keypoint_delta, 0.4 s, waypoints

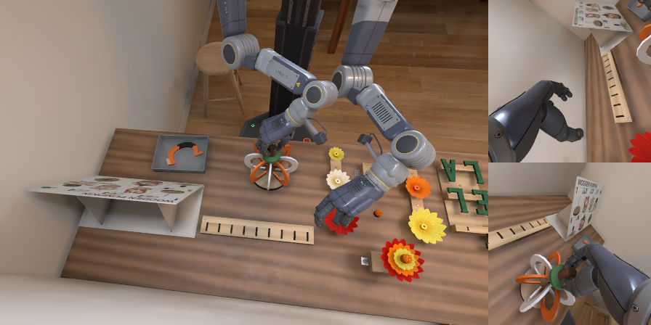R 61 724 391, 0 100 0, -97 0 -23, 19, tips 15 29 124, 24 63 126, 6 63 125, -10 43 56, -22 42 51. L 203 666 161, -9 92 -39, 94 21 27, 71, tips 15 -4 124, 24 -90 125, 6 -89 125, -10 -40 66, -21 -39 60. Base. Camera 908, -3 90 43, 100 4 0

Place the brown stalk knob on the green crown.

R501501499506500515493500489t500493500i500507500m500507500r500500501l501499500 L500501499496498500504500502t500500500i500500500m500500500r500500500l500500500 B500500500
